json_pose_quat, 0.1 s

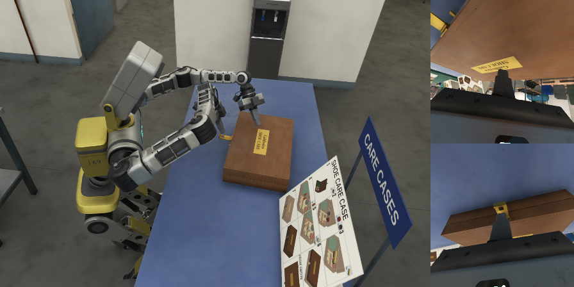R 456 81 107, 35 -16 -92, 42 91 0, 0. L 619 82 130, 22 -61 -76, 94 34 0, 0. Base. Camera 166 -1020 1037, 17 73 -66, 98 -20 3
{"right": {"position": [0.456, 0.081, 0.107], "rotation": [0.190, 0.210, 0.958, -0.042], "gripper": 0.000}, "left": {"position": [0.619, 0.082, 0.130], "rotation": [0.282, 0.540, 0.769, -0.196], "gripper": 0.000}, "base": [0.000, 0.000, 0.000]}

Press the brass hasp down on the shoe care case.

{"right": {"gripper": 0.004}, "left": {"position": [0.619, 0.083, 0.115]}}
